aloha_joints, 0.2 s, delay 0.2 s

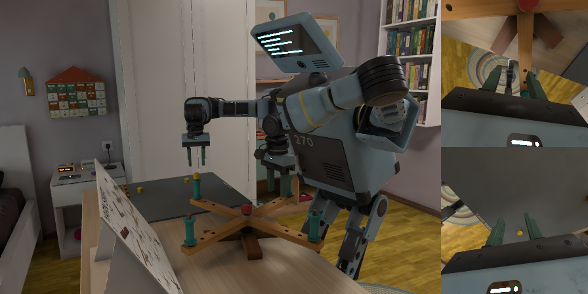R joints 111 60 -84 112 -90 95 -11, 459 -304 131, 0 -1 -100, 89 -46 0, 42. L joints 142 29 -120 119 -75 65 77, 404 115 122, -1 0 -100, -7 -100 0, 52. Torso joints 431. Base. Camera 1079 838 482, -53 -82 -22, -84 55 -3
[2.474, 0.500, -2.103, 2.084, -1.305, 1.131, 1.336, 0.47, 1.942, 1.045, -1.468, 1.960, -1.575, 1.651, -0.185, 0.38, 0.431, 0.000, 0.000, 0.000]

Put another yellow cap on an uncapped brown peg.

[2.463, 0.393, -2.110, 2.112, -1.332, 1.064, 1.752, 0.47, 1.859, 1.302, -1.472, 2.056, -1.618, 1.581, -0.347, 0.38, 0.431, 0.000, 0.000, 0.000]
